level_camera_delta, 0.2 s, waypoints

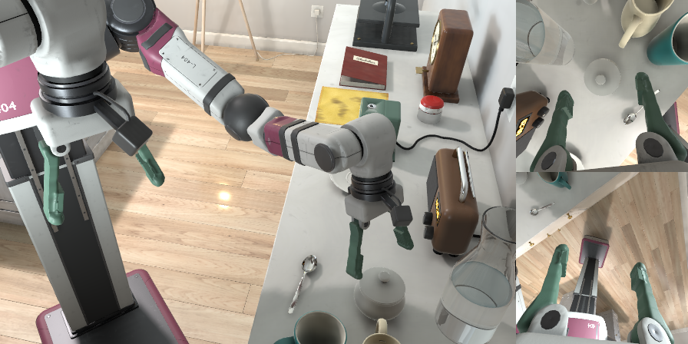R -170 362 402, 0 100 0, -84 0 -54, 100. L 202 625 533, 18 94 -28, -84 0 -54, 100. Camera 753, 0 64 77, 100 0 0

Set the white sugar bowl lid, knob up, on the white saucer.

R500500500 L503511497500500501490
